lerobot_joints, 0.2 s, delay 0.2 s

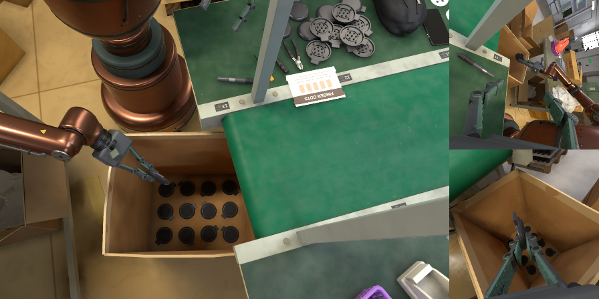R joints -20 65 1 116 -139 39 24, 454 -450 662, 65 1 -76, 6 -100 3, 12. L joints 57 58 -41 130 106 -55 28, 466 -20 953, -14 -82 -56, -64 -36 68, 103. Torso joints 299. Camera 762 -535 1593, -15 28 -95, 87 50 2
{"right_j1.pos": -20.5, "right_j2.pos": 65.3, "right_j3.pos": 1.1, "right_j4.pos": 116.5, "right_j5.pos": -138.7, "right_j6.pos": 38.6, "right_j7.pos": 24.1, "right_grip.pos": 9, "left_j1.pos": 57.3, "left_j2.pos": 58.1, "left_j3.pos": -40.6, "left_j4.pos": 130.0, "left_j5.pos": 106.3, "left_j6.pos": -55.3, "left_j7.pos": 28.4, "left_grip.pos": 75, "t1.pos": 299.4}

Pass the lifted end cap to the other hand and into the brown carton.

{"right_j1.pos": -8.3, "right_j2.pos": 54.3, "right_j3.pos": -8.9, "right_j4.pos": 99.4, "right_j5.pos": -143.7, "right_j6.pos": 42.5, "right_j7.pos": 25.3, "right_grip.pos": 0, "left_j1.pos": 57.3, "left_j2.pos": 58.1, "left_j3.pos": -40.6, "left_j4.pos": 129.9, "left_j5.pos": 106.4, "left_j6.pos": -55.4, "left_j7.pos": 28.3, "left_grip.pos": 75, "t1.pos": 299.7}
